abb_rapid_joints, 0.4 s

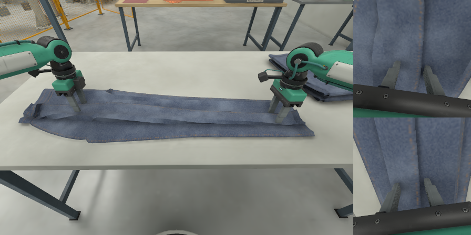R joints 103 61 -103 103 -81 92 -49, 552 -363 824, -11 0 -99, 99 1 -11, 47. L joints 106 54 -109 90 102 -89 -56, 610 380 821, -11 1 -99, 99 1 -11, 46. Torso joints 448. Base. Head 0 46. Camera 135 0 1240, 69 0 -72, 0 -100 0
T_ROB_R: MoveAbsJ [102.7,60.8,-102.8,102.6,-80.6,91.5,-49.5], vmax, fine, tool0;
T_ROB_R: g_MoveTo 46.6;
T_ROB_L: MoveAbsJ [105.6,54.5,-109.2,89.8,102.1,-88.9,-56.5], vmax, fine, tool0;
T_ROB_L: g_MoveTo 46.0;
Set_torso [447.5];
Set_base [0.0,0.0,0.0];
Set_head [0.0,45.8];

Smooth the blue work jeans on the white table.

T_ROB_R: MoveAbsJ [102.5,60.8,-102.9,102.6,-80.7,91.3,-49.5], vmax, fine, tool0;
T_ROB_L: MoveAbsJ [105.5,54.4,-109.3,89.7,102.1,-88.8,-56.5], vmax, fine, tool0;
T_ROB_L: g_MoveTo 46.2;
Set_base [-0.2,0.0,0.0];
